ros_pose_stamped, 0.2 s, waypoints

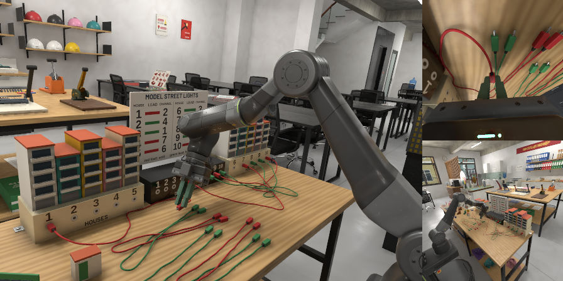R 648 131 49, -13 48 -87, -97 -26 0, 12. Base. Camera 50 663 466, 66 -71 -26, -71 -70 8
pose: {position: {x: 0.6479, y: 0.1306, z: 0.0493}, orientation: {x: -0.765, y: 0.590, z: 0.206, w: 0.155}}
gripper: {position: 0.0117}
base: {forward: 0.0000, left: 0.0000, turn_left: 0.000}

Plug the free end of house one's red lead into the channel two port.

pose: {position: {x: 0.6537, y: 0.1385, z: 0.1186}, orientation: {x: -0.528, y: 0.810, z: 0.141, w: 0.215}}
gripper: {position: 0.0000}
base: {forward: -0.0001, left: -0.0001, turn_left: 0.000}
